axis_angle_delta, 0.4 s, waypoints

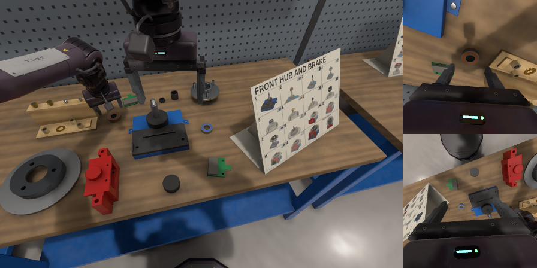R 438 65 330, 0 0 -100, 0 100 0, 110. L 694 368 64, 30 17 -94, -50 87 0, 72. Base. Head 0 50. Camera 133 2 582, 63 0 -77, 0 -100 0

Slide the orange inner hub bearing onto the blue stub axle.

right position: 0.1 0.0 0.0
left position: 0.1 0.0 -4.6; rotation: 0.99 0.11 -0.03 0.4
base: 0.0 0.0 0.0
